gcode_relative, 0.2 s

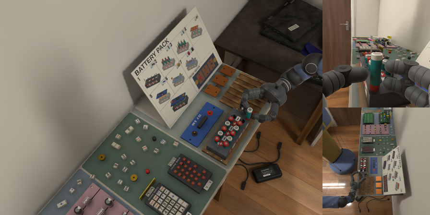R 692 -156 78, -25 97 -1, 97 25 1, 23, tips 0 -24 159, 15 22 160, -15 21 160. Base. Camera 227 318 1092, 53 -15 -83, -40 -91 -9

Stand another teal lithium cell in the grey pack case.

G91 G1 X0.8 Y-1.2 Z1.5 A-0.6 B-0.9 C1.0 S23.3
